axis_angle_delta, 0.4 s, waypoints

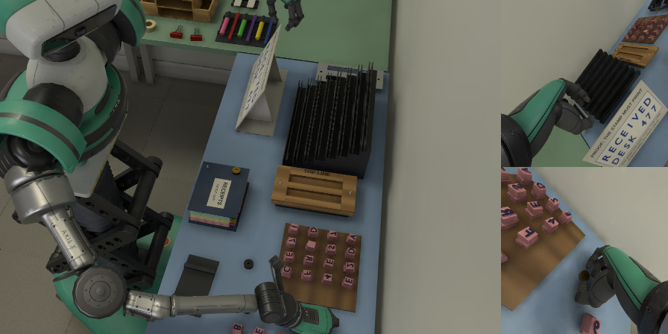R 626 -298 -5, 0 1 -100, 98 18 0, 18, tips 17 24 106, 17 70 107, 6 44 75, -10 40 66, -21 39 60. L 441 422 302, 1 1 -100, -91 41 0, 31, tips 15 -24 124, 24 -70 126, 6 -70 125, -10 -40 66, -21 -39 60. Base. Camera 562 -761 1184, -11 60 -79, 98 18 0

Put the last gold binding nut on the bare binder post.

right position: -0.1 0.0 -0.2; rotation: -0.33 0.94 0.11 0.2; gripper: 1.1; thumb: 0.1 0.5 0.0; index: 0.1 -0.5 0.0; middle: 0.0 0.0 0.0; ring: 0.0 0.0 0.0; little: 0.0 0.0 0.1
left position: 0.0 0.0 0.0; gripper: 3.1; thumb: 0.0 0.0 0.1; middle: 0.0 0.0 0.0; ring: 0.0 0.0 0.0; little: 0.0 0.0 0.0
base: 0.0 0.0 0.0
